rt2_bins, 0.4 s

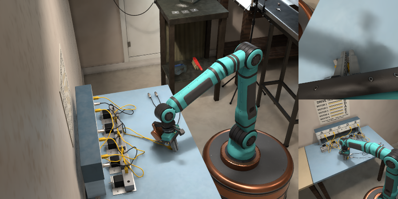R 596 182 16, -18 20 -96, 76 66 0, 7. Base. Camera 1071 1379 1283, -22 -77 -59, -95 31 -4

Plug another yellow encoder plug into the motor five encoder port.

0 135 135 129 128 128 128 255 128 128 128
